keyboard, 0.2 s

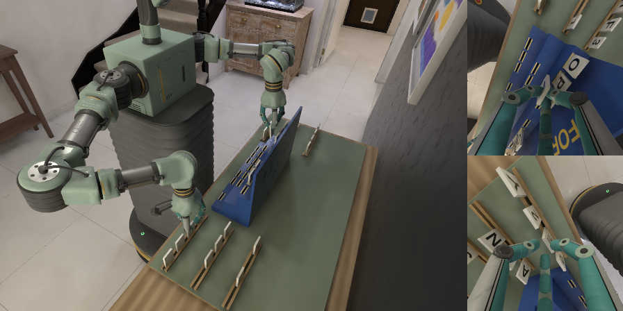R -102 716 474, 5 100 -3, -3 3 100, 20, tips 0 -19 147, 16 9 146, -16 9 147. L 177 588 834, 12 99 -6, 85 -7 52, 2, tips 0 8 146, 10 -7 147, -6 -2 146. Base. Camera 804, 3 67 74, 100 -4 0

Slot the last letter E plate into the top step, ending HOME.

L> a7 r1 s34 x2
